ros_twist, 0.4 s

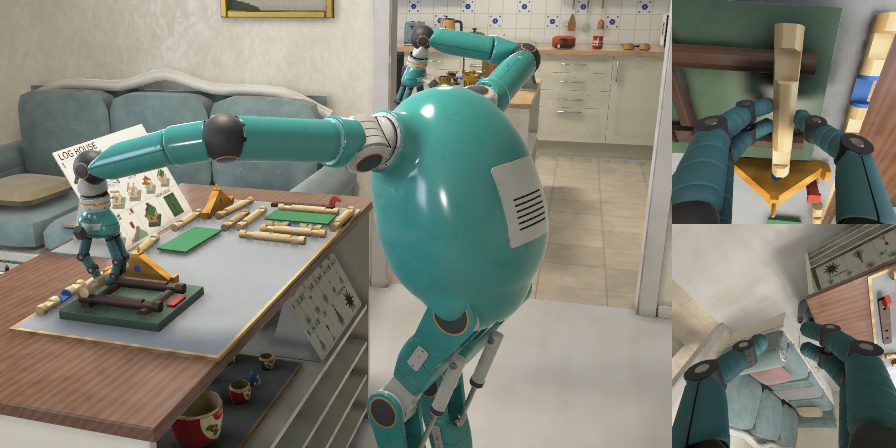R 405 -399 285, 27 -12 -95, 1 99 -12, 32, tips 0 -25 145, 12 24 147, -12 24 147. L 397 687 73, -2 0 -100, 91 42 -2, 17, tips 0 17 146, 12 -17 147, -12 -17 147. Base. Camera -993 1504 669, 63 -71 -30, -75 -66 -1

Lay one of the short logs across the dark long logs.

right_twist: {linear: {x: 0.000, y: 0.000, z: 0.000}, angular: {x: 0.00, y: 0.00, z: 0.00}}
right_gripper: {position: 0.032}
right_thumb: {thumb_x: 0.000, thumb_y: 0.000, thumb_z: 0.000}
right_index: {index_x: 0.000, index_y: 0.000, index_z: 0.000}
right_middle: {middle_x: 0.000, middle_y: 0.000, middle_z: 0.000}
left_twist: {linear: {x: -0.001, y: 0.002, z: -0.029}, angular: {x: 0.00, y: 0.01, z: 0.00}}
left_gripper: {position: 0.002}
left_thumb: {thumb_x: 0.000, thumb_y: 0.000, thumb_z: 0.000}
left_index: {index_x: 0.000, index_y: 0.000, index_z: 0.000}
left_middle: {middle_x: 0.000, middle_y: 0.000, middle_z: 0.000}
cmd_vel: {linear: {x: 0.000, y: 0.000}, angular: {z: 0.000}}
